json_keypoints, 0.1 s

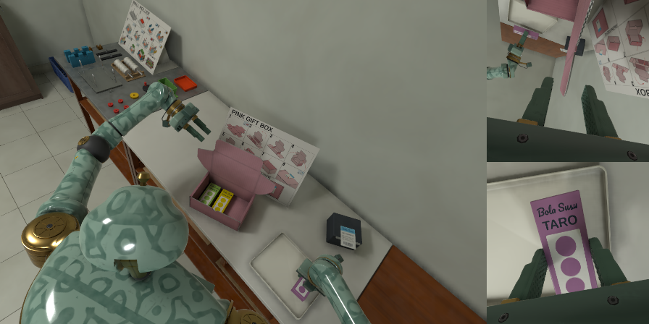R 390 -410 73, 19 -7 -98, -31 -95 1, 51. L 629 146 285, -4 -90 -44, 100 -3 -2, 36. Base. Camera 9 -158 981, 63 13 -76, 39 -90 17
{"right": {"points": [367.5, -401.6, 190.9, 400.9, -376.7, 72.9, 378.6, -444.0, 73.7]}, "left": {"points": [633.6, 253.0, 338.0, 657.1, 144.7, 284.1, 601.4, 146.4, 285.3]}, "base": [0.0, 0.0, 0.000]}

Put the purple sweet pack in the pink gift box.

{"right": {"points": [400.7, -352.0, 215.3, 431.7, -327.7, 97.0, 414.9, -393.6, 98.6]}, "left": {"points": [634.6, 253.2, 337.1, 658.1, 144.9, 283.2, 602.3, 146.6, 284.4]}}
